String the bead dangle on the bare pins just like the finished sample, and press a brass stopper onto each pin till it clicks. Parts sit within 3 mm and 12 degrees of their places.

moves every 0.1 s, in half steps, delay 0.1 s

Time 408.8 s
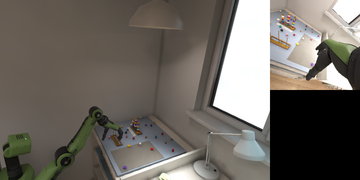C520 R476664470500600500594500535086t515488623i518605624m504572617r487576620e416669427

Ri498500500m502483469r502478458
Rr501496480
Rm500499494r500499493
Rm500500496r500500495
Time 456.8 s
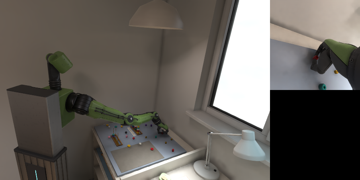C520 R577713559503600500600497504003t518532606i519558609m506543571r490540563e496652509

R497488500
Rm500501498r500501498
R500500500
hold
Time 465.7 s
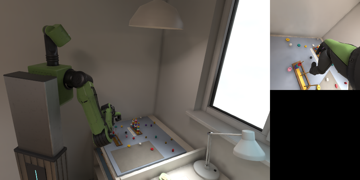C520 R476678536514599507543488590020t517522607i517571608m506543574r490540566e469640437

R566536440487498497500
R566554440487500502500
R562564445490502505500
R558570449494502510500
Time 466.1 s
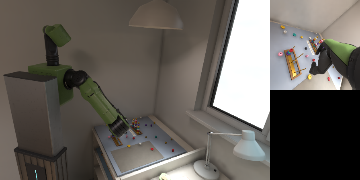C520 R489684524517598500540493591020t517523606i517571608m506544574r490540566e490617432

R554572451499506513500
R548574454504512517500
R540572461510518516500
R525556474508518512500
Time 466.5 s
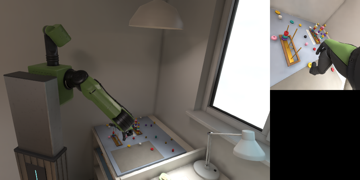C520 R500699513508600498544498590020t517523606i517571608m506544574r490540566e493610431

R511536488506514508500
R504518498503510503500
R503508500
R500502500500502500500
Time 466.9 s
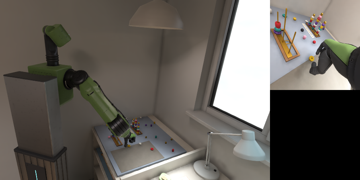C520 R503708510501600502554497584020t517523606i517571608m506544574r490540566e488616428

hold
hold
R500500500
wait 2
R500506506500510500500
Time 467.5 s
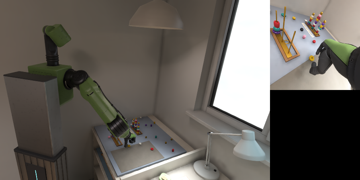C520 R503708510501600502555497584020t517523606i517571608m506544574r490540566e487617428

R502514513500518500500
R504522514500520500500
R505524512500516500500
R502524510500510500500
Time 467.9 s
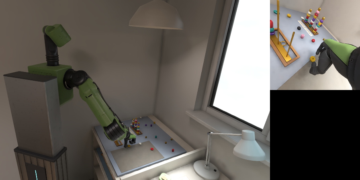C520 R504711512501600502564497577020t517523606i517571608m506544574r490540566e483623429

R502522504
R500516503
R502508501
hold
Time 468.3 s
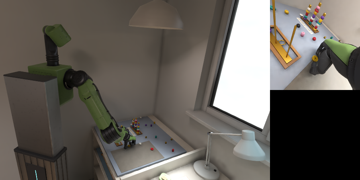C520 R504715513502600502566497575020t517523606i517571608m506544574r490540566e478629430

hold
Rt500504500i500496500
Rt500505500i500495500
Ri500495500
Ri501495500
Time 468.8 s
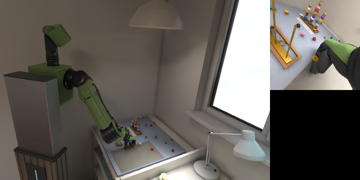C520 R504715513502600502566497575015t517526606i517568608m506544574r490540566e478629431

Ri501495500
Rt501502500i501495500
Rt500499499i500499499
Rt500501499i500498498m500500498r500500498
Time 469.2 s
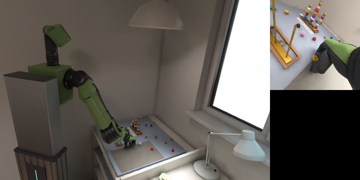C520 R504715513502600502566497575011t517527607i518563608m506544574r490540566e478629431

R500496500m500500497r500500497
R500480500t500504499i500497499m500500497r500500497
R500458500498498499500t500503499m500500497r500500497
R493438505497488495500m500500497r500500497
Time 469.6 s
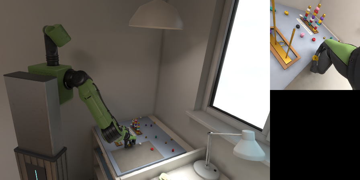C520 R504713513502600502566497575010t517528606i518563607m506544571r490540563e479627430

R485426511492478491500i501496499m500500497
R472418523491478486500m500500497r500501498
R461418532492484485500
R449422540495492488500
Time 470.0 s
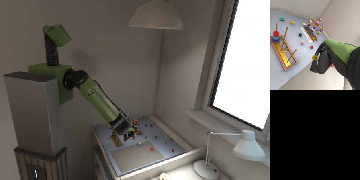C520 R501697516509600498555497583010t518529606i518563608m507544567r490541560e490616431

R442428545501496490500
R435438550507498495500
R433450553510498501500
R430466556510498506500
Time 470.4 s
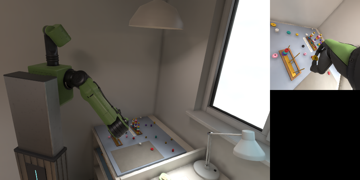C520 R489683526515599500552493585010t518529606i518563608m507544567r490541559e487621433

R430480556508500509500
R437506551505504512500
R447530542501506517500
R466542526498504514500
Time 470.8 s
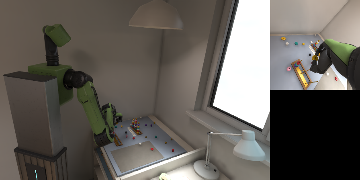C520 R475681537508600504554492584010t518529606i518563608m507544567r490541559e468642439

R484538512498504509500
R495526503498502506500
R497516500
hold
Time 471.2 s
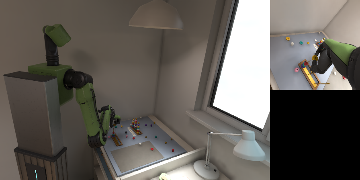C520 R472688539502600502556497582010t518529606i518563608m507544567r490541559e457649444

hold
hold
hold
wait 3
R497512503500496500500
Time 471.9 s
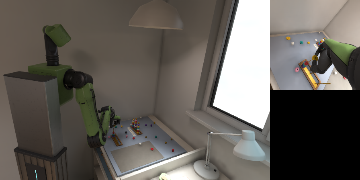C520 R472688539502600502556497583010t518529606i518563608m507544567r490541559e457649444

R493524505498492499500
R495528503
R497524500500496500500
R500528500500496500500
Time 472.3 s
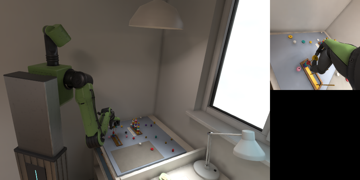C520 R471693540502600502553498585010t518529606i518563608m507544567r490541559e454650444

R500532500500496500500
R500538500500496500500
R498538499500496500500
R498524499
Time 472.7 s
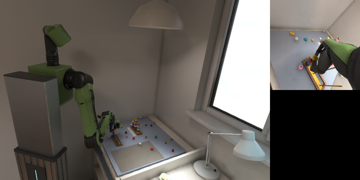C520 R471700540502600502551498586010t518529606i518563608m507544567r490541559e452650444

R500508500
hold
hold
Ri500497499
R499498502t500501500i500499500
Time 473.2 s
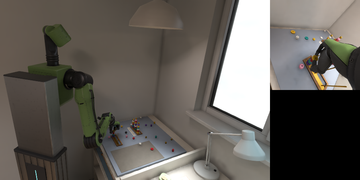C520 R471702540502600502550498586010t518529606i518563608m507544567r490541559e451651444

R499496502t500499500i500501500
R500492500t500497500i500502500
R500474500500502500500t499496500i500503500
R500454500500504500500t499496500i500504500
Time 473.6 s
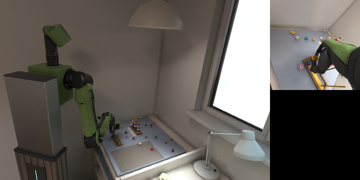C520 R471701540502600502550498586013t518527606i518565608m507544567r490541559e451651444

R501432498501504498500t500498500i500504500m500500502r500500502
R505420497504504495500i499503499m500500505r500499504
R522420490504508493500i499501499m500500506r500499505
R541434483501514493500m500500505r500499504
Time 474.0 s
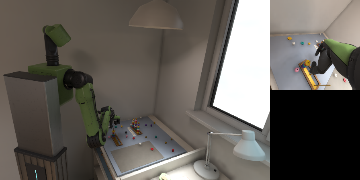C520 R472686539504600504553495585018t517524606i517570608m507543570r490541562e456649443

R559468475498524496500r500500503
R569504470496532499500
R573526468496536502500
R572534470496538502500
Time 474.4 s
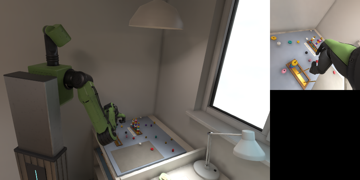C520 R484682534507600501568495573017t517524606i517570607m507543574r490540566e471641441

R572538470496538502500m500500501
R575540470497538500500
R573540468500538500500
R573540468500536500500
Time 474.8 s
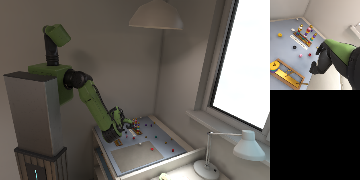C520 R499690527505600497585497552017t517524606i517570607m506543574r490540566e478636441

R572540467501536498500
R570540469503538500500
R566544470504536501500
R561544473504534501500
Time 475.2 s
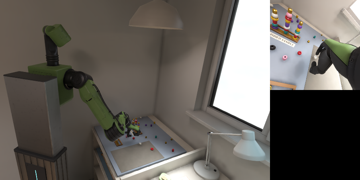C520 R513699521504600498596497528017t517524606i517570607m506543575r490540566e481633442

R545536479504526501500
R527526487504518501500
R514516493502510501500
R506508500
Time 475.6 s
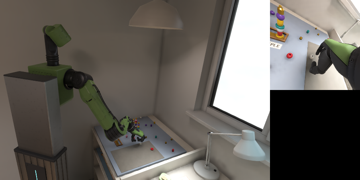C520 R521707517503600500599497511017t517524606i517570607m506543575r490540566e481635444

hold
R500500500
hold
hold
R500500500
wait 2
R504502501500502500500
R510506504500504500500
